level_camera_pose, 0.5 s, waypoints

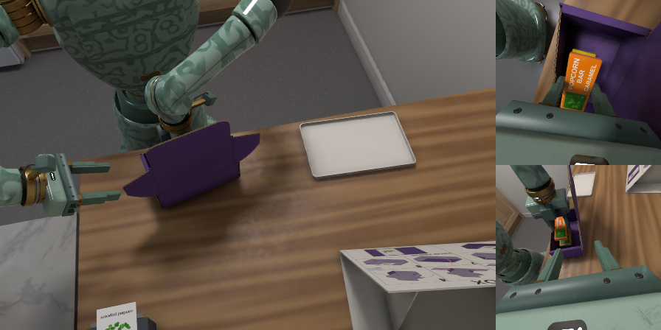R -288 680 367, 73 57 37, 45 -1 -89, 60. L -162 789 507, -1 100 3, 42 3 -91, 49. Base. Camera 876, -1 86 51, 100 2 0
R428670342573557537545499411060 L459697377499600503542503409049 B500500500

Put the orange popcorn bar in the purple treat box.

L459708377499600501543502410064
